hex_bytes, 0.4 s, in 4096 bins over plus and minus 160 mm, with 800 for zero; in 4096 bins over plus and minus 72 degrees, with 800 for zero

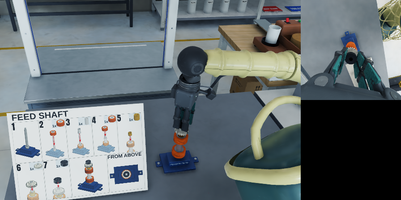R 137 641 719, 0 100 0, -42 0 -91, 29. Base. Camera 850, 3 61 79, 100 -4 0

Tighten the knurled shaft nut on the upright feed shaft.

7FC7FD7FD801801CDAD27800800800
